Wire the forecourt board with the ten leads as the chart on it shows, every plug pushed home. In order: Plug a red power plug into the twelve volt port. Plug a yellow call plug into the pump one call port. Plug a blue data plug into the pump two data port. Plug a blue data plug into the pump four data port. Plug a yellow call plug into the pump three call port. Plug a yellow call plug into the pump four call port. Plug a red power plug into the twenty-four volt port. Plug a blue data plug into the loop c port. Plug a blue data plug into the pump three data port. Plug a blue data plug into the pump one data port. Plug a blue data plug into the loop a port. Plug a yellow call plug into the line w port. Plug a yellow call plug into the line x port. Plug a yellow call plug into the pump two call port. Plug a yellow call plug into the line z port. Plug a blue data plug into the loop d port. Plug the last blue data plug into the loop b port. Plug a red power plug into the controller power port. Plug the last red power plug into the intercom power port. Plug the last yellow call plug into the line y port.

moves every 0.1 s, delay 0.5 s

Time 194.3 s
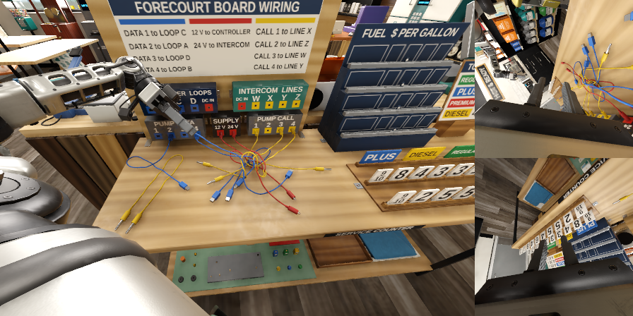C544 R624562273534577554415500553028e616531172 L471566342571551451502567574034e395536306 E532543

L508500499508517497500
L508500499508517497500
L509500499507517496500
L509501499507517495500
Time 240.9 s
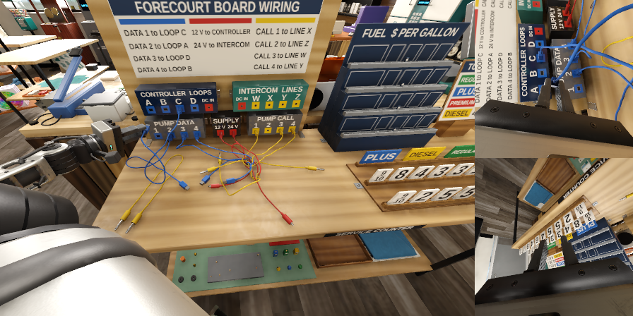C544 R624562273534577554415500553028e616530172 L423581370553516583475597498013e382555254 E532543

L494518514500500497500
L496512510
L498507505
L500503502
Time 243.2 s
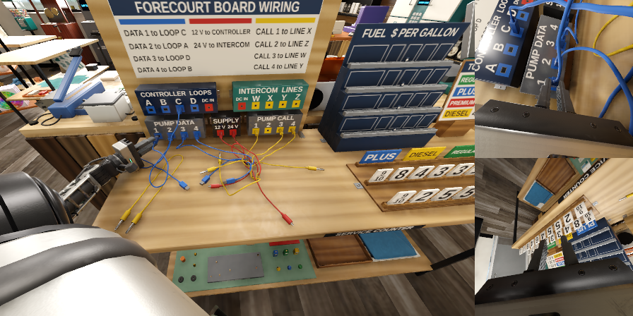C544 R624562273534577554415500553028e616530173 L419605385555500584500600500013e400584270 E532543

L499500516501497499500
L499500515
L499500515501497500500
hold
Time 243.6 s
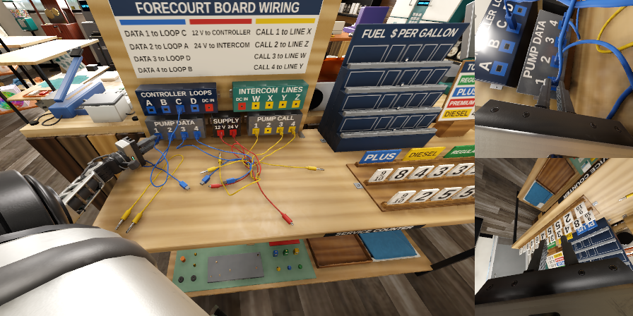C544 R624562273534577555415500553028e616531173 L420605389555501584500600499013e403586275 E532543

hold
hold
L499500514
L499500512
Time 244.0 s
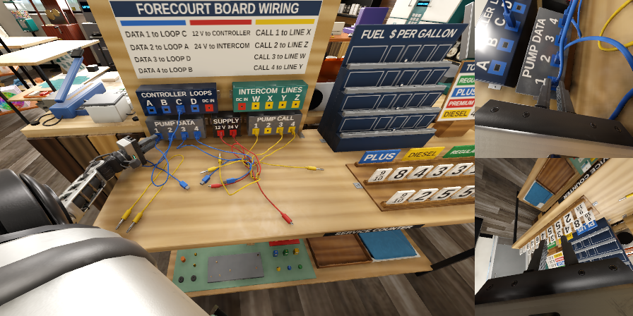C544 R624562273534577555415500553028e616531174 L419605391554501584500600499013e404587277 E532543

L499500509501498499500
L499500506501499499500
L500500504
L500500503
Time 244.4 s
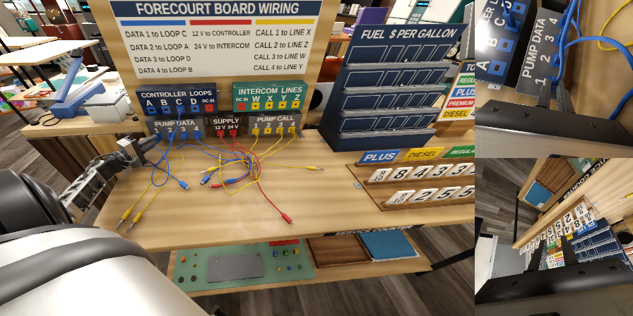C544 R624562273534577555415500553028e616531174 L419605391554501584499600499013e404587277 E532543

hold
hold
L500500503501500499514
hold
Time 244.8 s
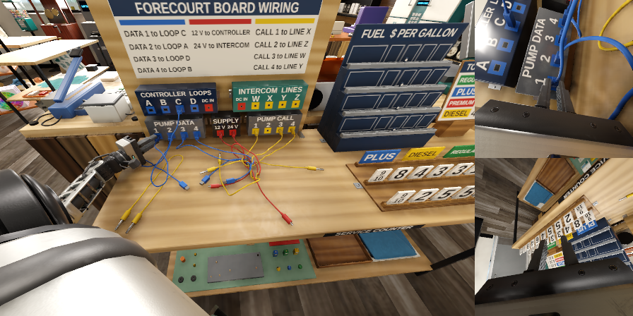C544 R624562273534577554415500553028e616531173 L419605390554501584500600499013e404587276 E532543

L500500501
hold
hold
L499500498
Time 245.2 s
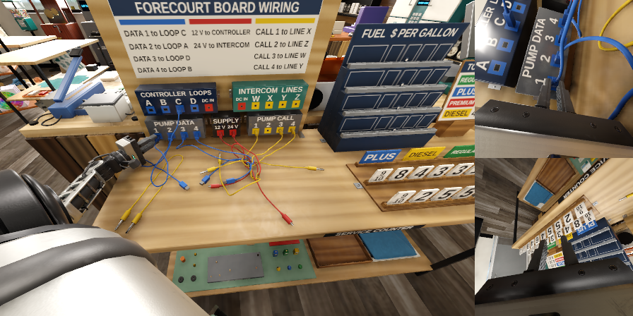C544 R624562273534577554415500553028e616531173 L419605390554501584500600499018e404587275 E532543

L498500495e496498495
L496500489500499500500e492495489
L493499482500499501500e488493481
L491495473500497502500e484489469
L491489466500495504500e481484459
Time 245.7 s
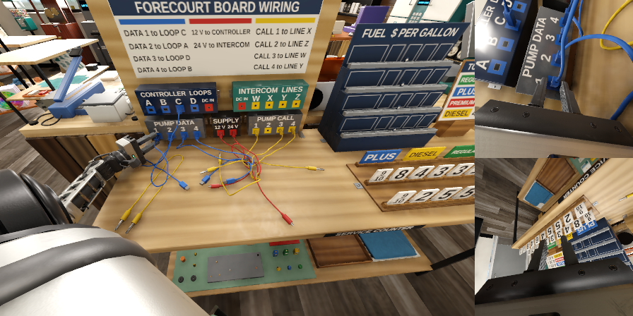C544 R624562273534577554415500553028e616530173 L419605390554500584500600500027e404587276 E532543

L492482461500492507500e481477450
L494479462500490508500e485474450
L497482469500491507500e492479460
L498485477500493506500e494482472
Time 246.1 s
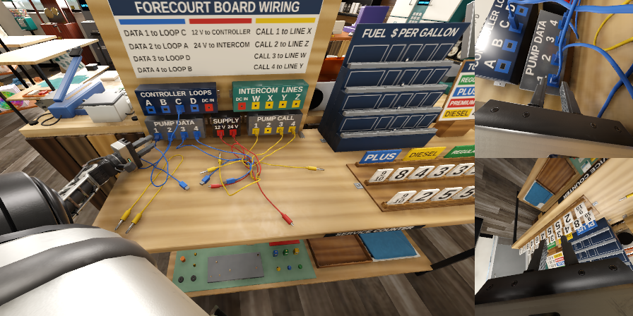C544 R624562273534577554415500553028e616530172 L417605384553501585499600499027e401585271 E532543

L498487481501494505500e492479478
L498487482501495505500e490473482
L498488482500495505500e491471485
L499489484500495504500e492472487
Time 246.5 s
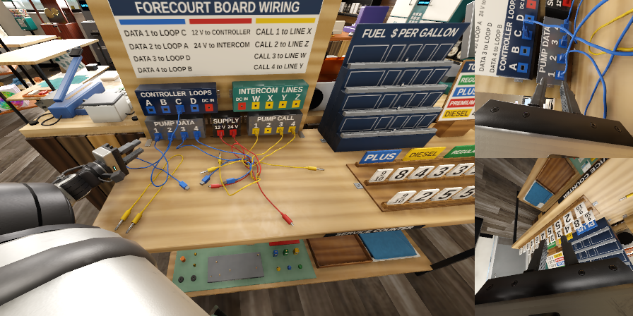C544 R624562273534577554415500553028e617530173 L414598370543506590490600498027e393576251 E532543

L499490485500495504500e493473489
L499490485500495504500e493471492
L498490485500495504500e494470493
L498489483501495505500e495467493
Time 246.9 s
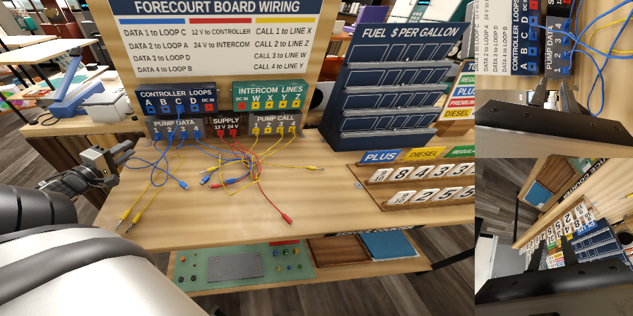C544 R624562273534577554415500553028e616531173 L413591359532509594481598497027e389566240 E532543

L500484477500494508500e496456492
Re500501500 L503481474499494511500e497444496
L511484481498500513500e497449505
L518490492497505513500e497461516
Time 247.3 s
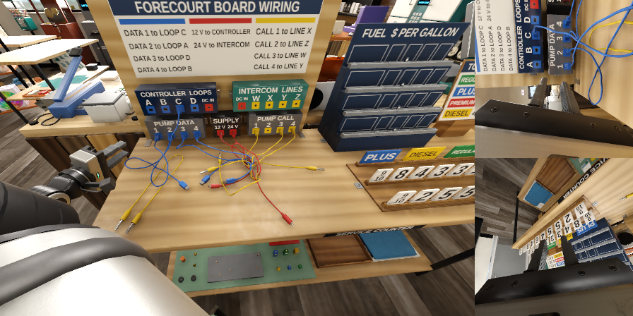C544 R624562273534577554415500553028e616530173 L412587353526511596476597495027e386553235 E532543

L519496500497508510500e496470522
L517499504497508508500e496476525
L516500505497508507500e497479525
L516500505497508507500e499480525
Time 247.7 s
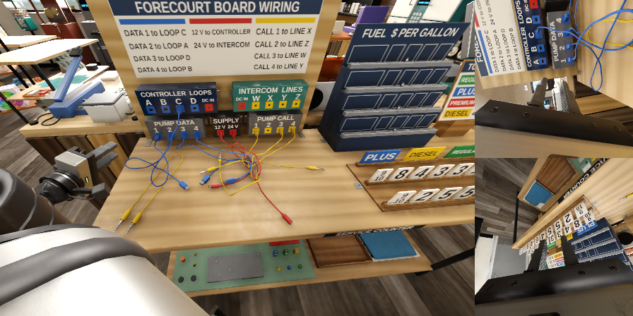C544 R624562273534577554415500553028e616531173 L413580342516515598463593491027e384534232 E532543

L517500505497508507500e500482524
L517500506497508507500e500487519
L516500506497508507500
L516500505497508507500
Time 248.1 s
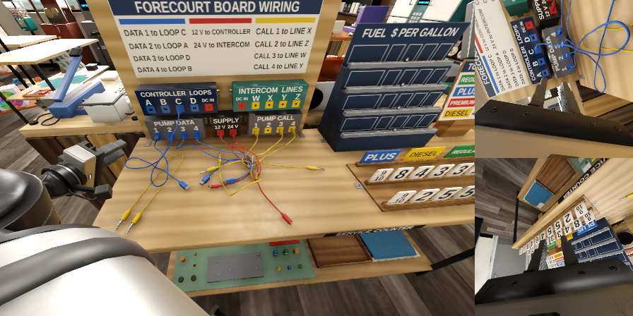C544 R624562273534577554415500553028e616531173 L421578342524523594449586492027e383519241 E532543

L517499505497508507500
L516499505498508507500
L516500505498507507500
L516500505497507507500
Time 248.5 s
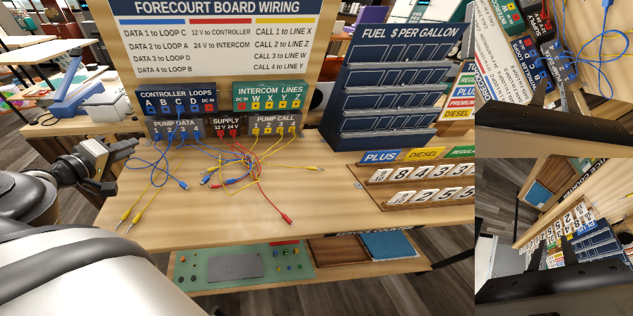C544 R624562273534577554415500553028e616531173 L427578344531529590440580495027e383512251 E532543

L516500505497508507500
L515500505498508507500
L513500505498508507500
L513501504498508507500
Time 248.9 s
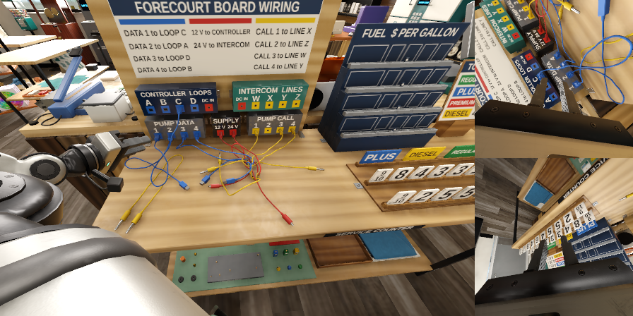C544 R624562273534577554415500553028e616531173 L435578347539537584431572500027e383509257 E532543

L510502503499508506500
L507502502499508505500
L506502501499509504500
L505502501499509504500
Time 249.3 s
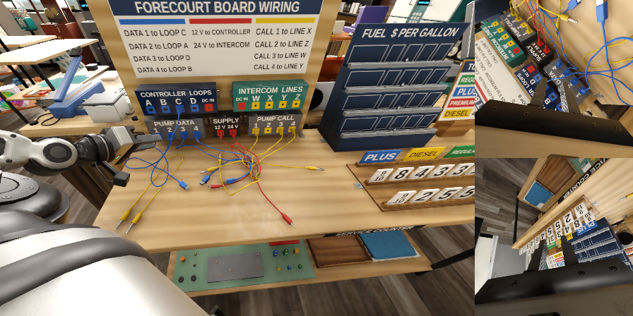C544 R624562273534577554415500553028e616531173 L442578349544545578424564506027e385504264 E532543

L503503501499509504500
L501504500499510504500
L501504499499510503500
L500504499499510503500e492533490
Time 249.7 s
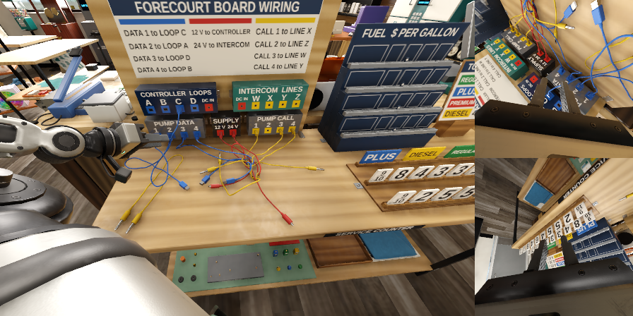C544 R624562273534577554415500553028e616531173 L446579350549551571420558514027e386503269 E532543

L500504500499510503500e496524497
L501504500499510503500e497520500
L501504499499510503500
L500504499500510503500
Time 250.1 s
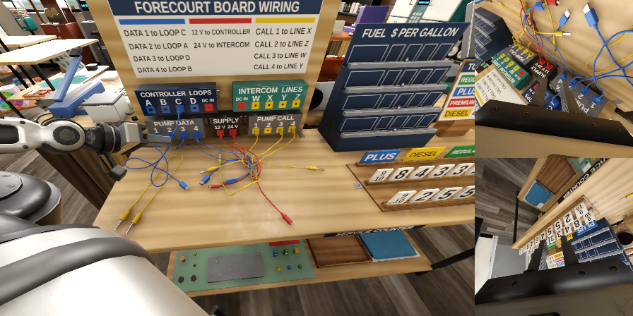C544 R624562273534577554415500553028e616531172 L447580350555555563419554524027e382513265 E532543

L500504499500510503500
L500504499500510503500
L500505499500510504500
L500505499500510504500
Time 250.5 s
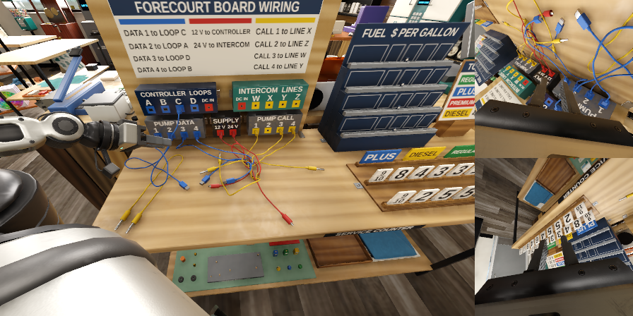C544 R624562273534577554415500553028e616531173 L448582350561558554421550536027e379525262 E532543

L500504500500510503500
L500504500500510503500
L500504499500509503500
L500504499500509503500
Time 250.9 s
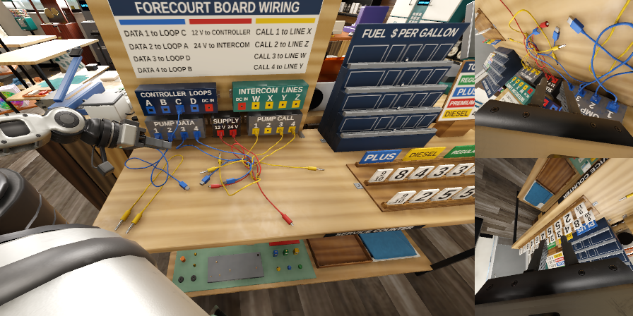C544 R624562273534577554415500553028e616531172 L448584350567561543426546549027e379530264 E532543

L500504499500510503500
L500504500501510503500
L500504500501510503500
L500505499501509503500
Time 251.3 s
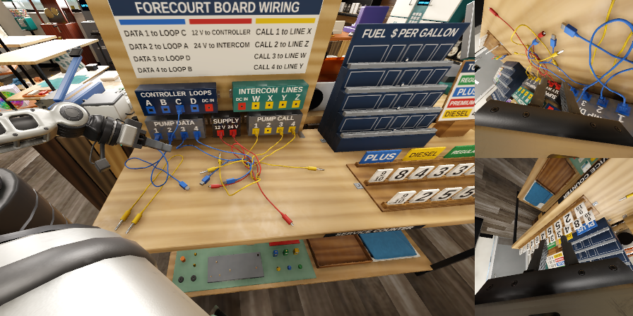C544 R624562273534577554415500553028e616531172 L448586349569565532432543560027e379532268 E532543

L500505499501509503500
L500504499501509503500
hold
L500500500500502501500
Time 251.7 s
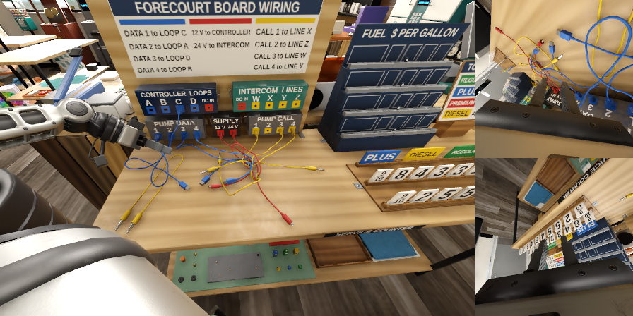C544 R624562273534577554415500553028e616531172 L448587349570568523440539570027e380533273 E532543

hold
hold
L500503500501504501500
L500504499501508502500
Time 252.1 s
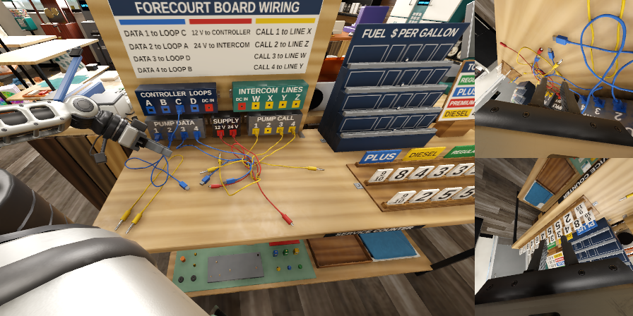C544 R624562273534577554415500553028e616531172 L448589349570570514448536578027e381534277 E532543

L500504499501509503500
L500504499501509503500
L500505499502510503500
L500505500502510503500
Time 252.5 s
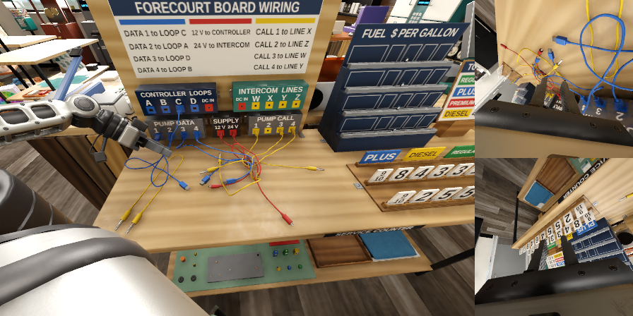C544 R624562273534577554415500553028e616531172 L448589349569571513449536578027e381534277 E532543

L500504500501510503500
L499504499501509503500
L500504499502509503500
L500504499502509502500
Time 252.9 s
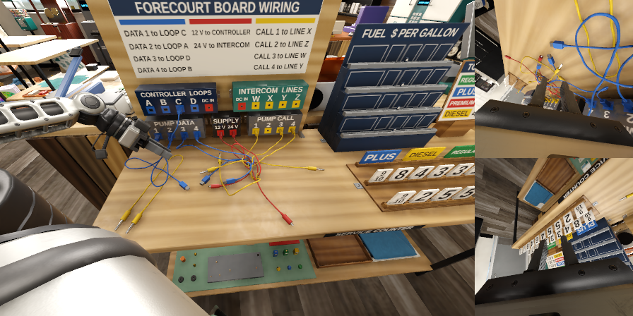C544 R624562273534577554415500553028e616531173 L448591348568573505459532585027e382534281 E532543

L500504499502510502500
L500505499502510503500
L500504500503509503500
L500504500503509502500
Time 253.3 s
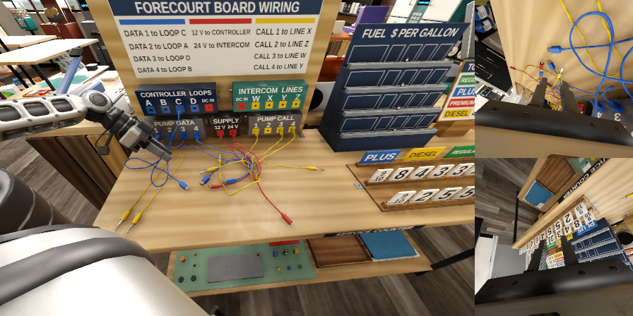C544 R624562273534577554415500553028e616531172 L448593348565576498470529591027e383534285 E532543

L499504499502510502500
L499504499502510502500
L500504500503509502500
L500504500503509502500
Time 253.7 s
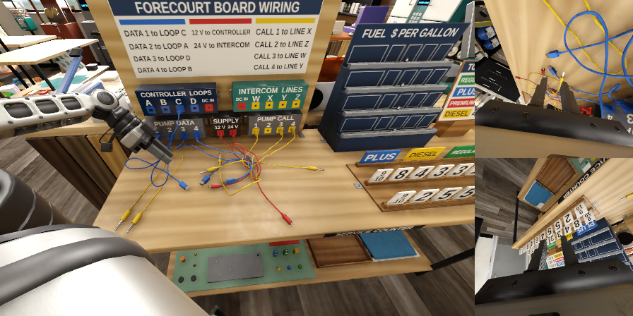C544 R624562273534577554415500553028e616531172 L448595348561578491482525595027e385534289 E532543

L500504499503509502500
L500504499502509502500
L500504499502509502500
L500505500503509502500
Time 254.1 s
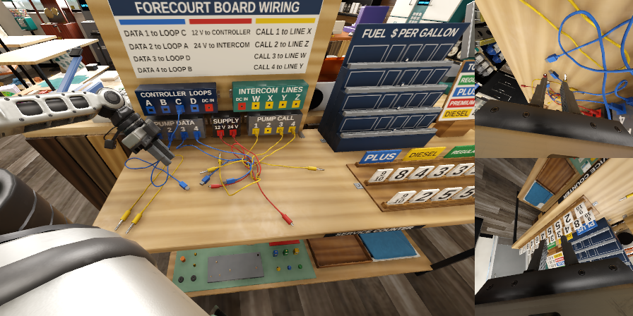C544 R624562273534577554415500553028e616531172 L447597347557581485497520598027e386534293 E532543

L500505500503510501500
L500504499503510501500
L500504499503509501500
L500504499503509502500
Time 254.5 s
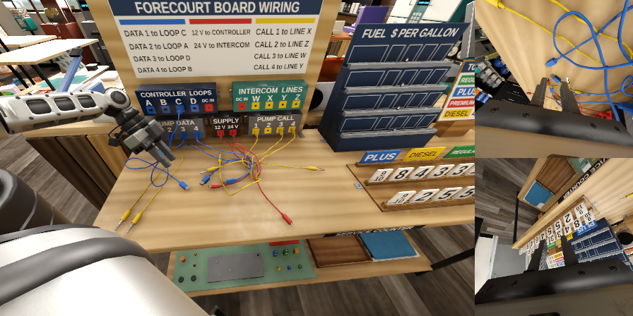C544 R624562273534577554415500553028e616531173 L447599347552583480510517598027e388534295 E532543

L499506499505513502500
L500508499506517501500
L500508499506518501500
L500508499506517501500
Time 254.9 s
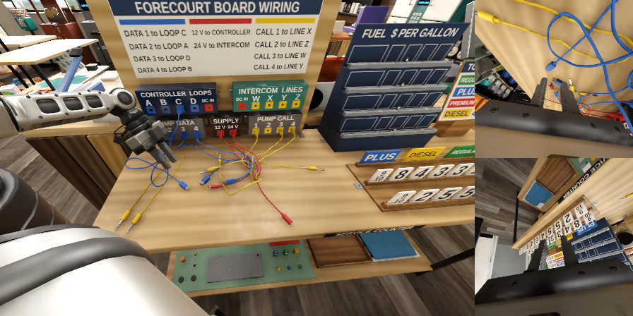C544 R624562273534577554415500553028e616531172 L447600347547585477524513596027e389534298 E532543

L501509498505515501500
L503509497504512501500
L504508496503507500500
L504506496502504500500
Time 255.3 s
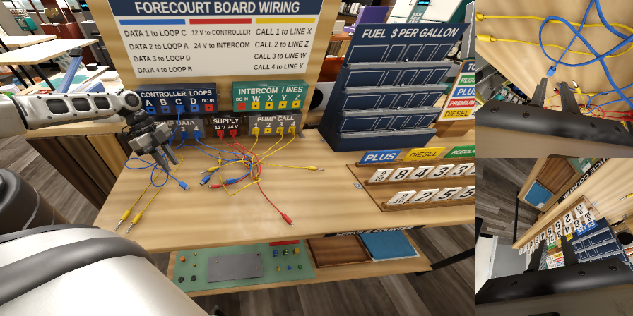C544 R624562273534577554415500553028e616531173 L447603347540588474544506589027e391534300 E532543

L503504497
L502502499500500500500
hold
hold
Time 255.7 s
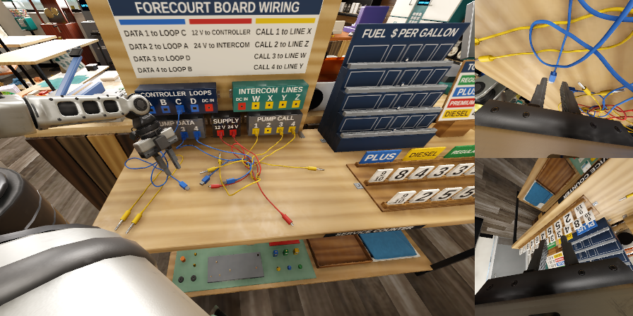C544 R624562273534577554415500553028e616531172 L448607346533590473562501579027e392535303 E532543

hold
hold
hold
L501500499
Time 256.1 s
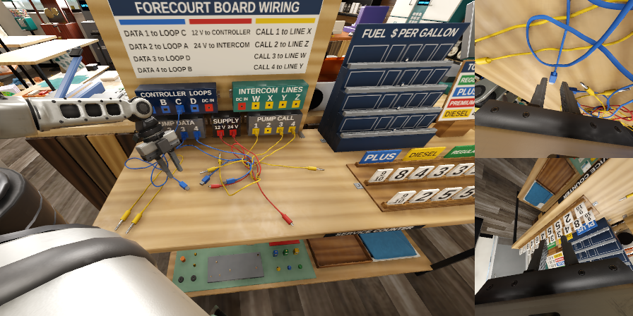C544 R624562273534577554415500553028e616531172 L449609345533591473563500577027e393535303 E532543

L501501499
L504504497
L507507494
L509510492
L510513492
L508514494
L505513496
L502510498
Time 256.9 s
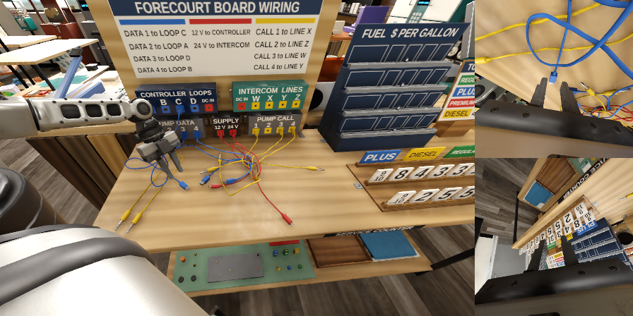C544 R624562273534577554415500553028e616531173 L450609344533591473563500578027e393535303 E532543

L500507500
L500504500
L500502500
hold
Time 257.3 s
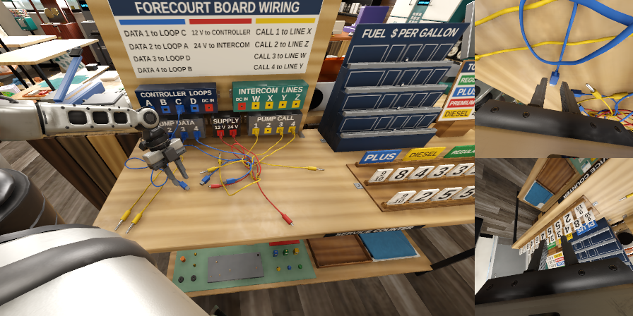C544 R624562273534577554415500553028e616531172 L454615341533591473563500578027e394536305 E532543

hold
L500500500500500500473
hold
hold
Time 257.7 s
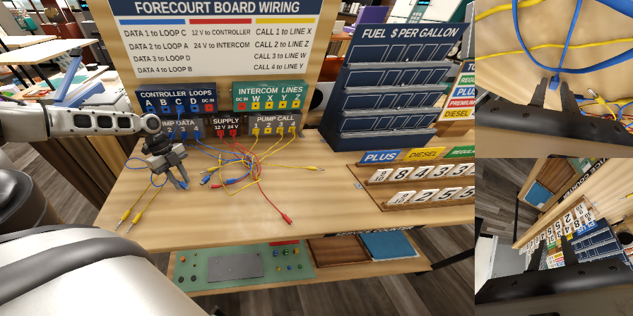C544 R624562273534577554415500553028e616531172 L454618340533591473563500578027e395536306 E532543

hold
hold
hold
L500499500
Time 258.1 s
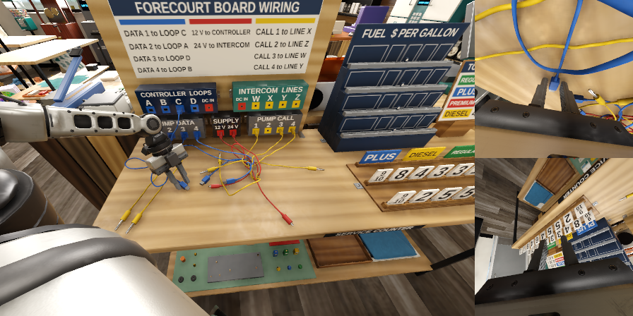C544 R624562273534577554415500553028e616531172 L454618340533591473563500578015e395536306 E532543

L499497500500499500500
L497492499500497500500
L495488497500495500500
L491487494500492500500
L487488491500488500500
Re501500500 L485490488500484499500e483499469
L484493486500482499500
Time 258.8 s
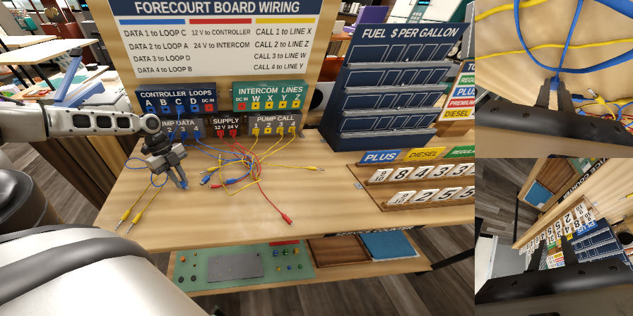C544 R624562273534577554415500553028e616531172 L454617340533591473562500578015e394536305 E532543

L484496485500482500500
L483497485499482500500
L483497486499481500500
L483496487500481500500
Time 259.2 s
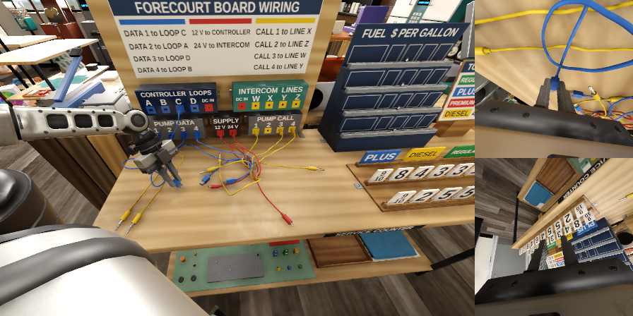C544 R624562273534577554415500553028e616531172 L449612337537591479550500587015e389534298 E532543

L483495489500481500500
L484494492500481500500
L484493497500481500500e497497472
L484491502500482500500e498498476
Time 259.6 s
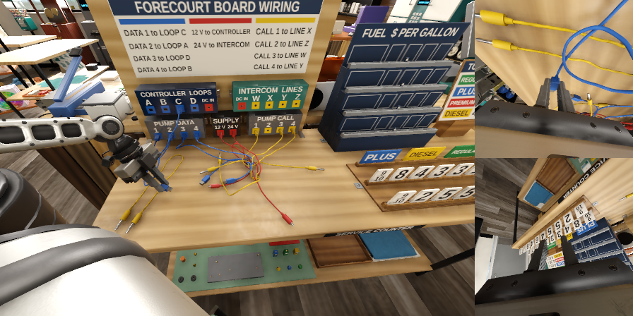C544 R624562273534577554415500553028e616530172 L442610331542590490524500597015e382533283 E532543

L485490505500482500500e499498480
L485490506500481500500
L485490507500481500500
L484490506500481500500
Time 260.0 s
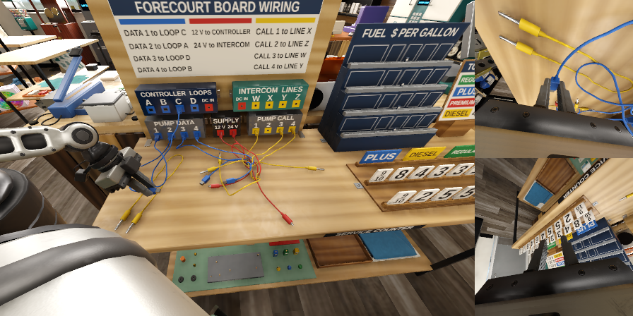C544 R624562273534577554415500553028e616530173 L435607327543590502495500600015e379530269 E532543

L484489506500481500500
L485489507500481500500
L486489508500482500500
L488487510500482500500
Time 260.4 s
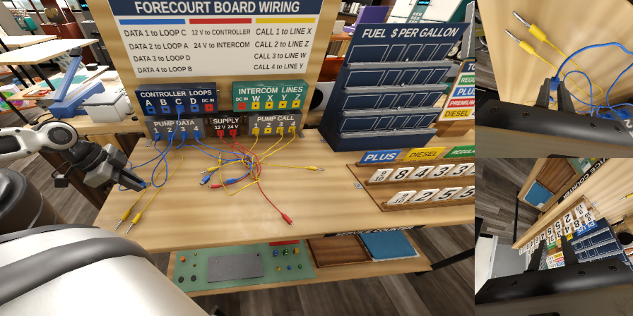C544 R624562273534577554415500553028e616530172 L428603329540590514467500594015e379529259 E532543

L491484515500481500500
L495480520500481500500
L498477524500481500500e499497511
L500475526501481500500
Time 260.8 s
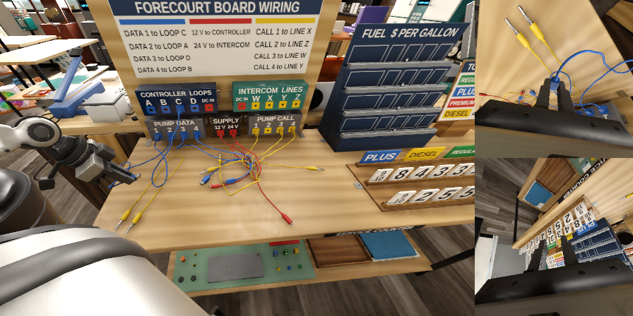C544 R624562273534577554415500553028e616530173 L422598332535590525441500581015e379526254 E532543

L501474527501481500500
L501475527500481499500
L501475528500481499500
L501474529500481500500
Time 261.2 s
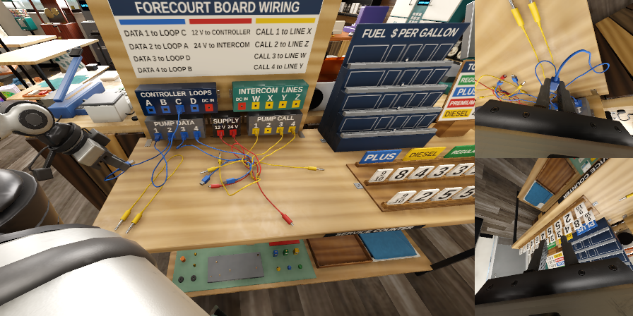C544 R624562273534577554415500553028e616530172 L418591339526590534421500561015e380523254 E532543

L503474530500481500500
L504475532501482500500
L506476535501484500500
L507478537500486500500
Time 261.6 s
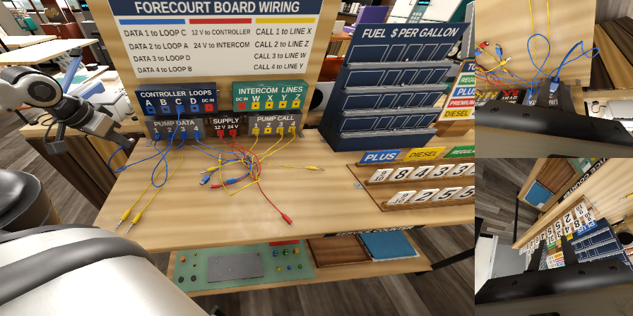C544 R624562273534577554415500553028e616530172 L418579351516590540407500536015e380522262 E532543

L507482535500488500500
L506486531501490500500
L504492523501494500500
L502497515
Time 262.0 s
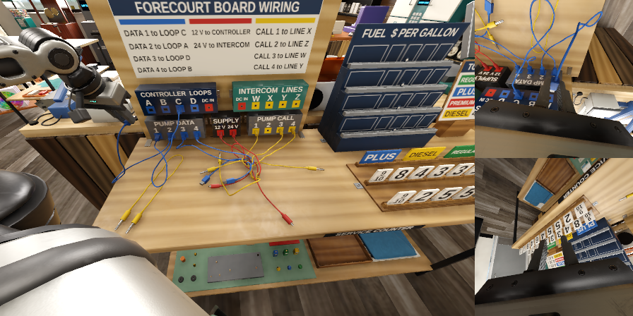C544 R624562273534577554415500553028e616530173 L420568364504590544400500510015e381522276 E532543

L500499508500499500500
L500499504
hold
L500500500
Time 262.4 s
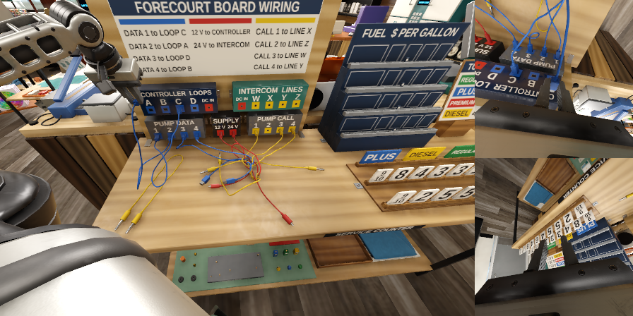C544 R624562273534577554415500553028e616530172 L422561377498590544400500494015e387527293 E532543

hold
hold
hold
hold
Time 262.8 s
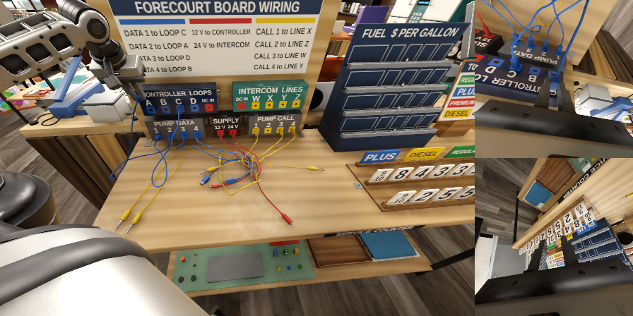C544 R624562273534577554415500553028e616530172 L423560382497590544400500491015e389529298 E532543

hold
hold
hold
hold
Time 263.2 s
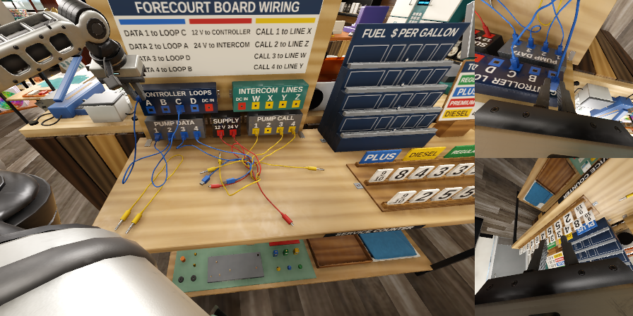C544 R624562273534577554415500553028e616530172 L423560382497590544400500491015e389529298 E532543

hold
hold
hold
L500501500
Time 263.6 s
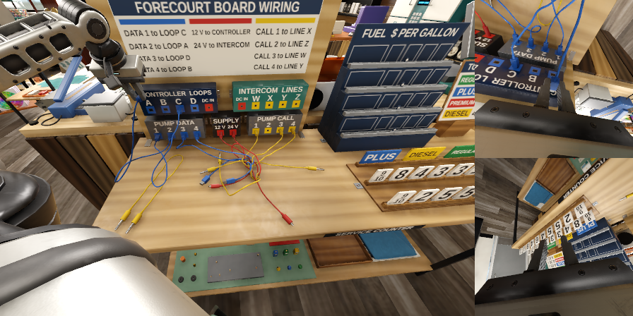C544 R624562273534577554415500553028e616530172 L423560382497590544400500491015e389529298 E532543

L500502500
L500507501
L500513501
L500519502
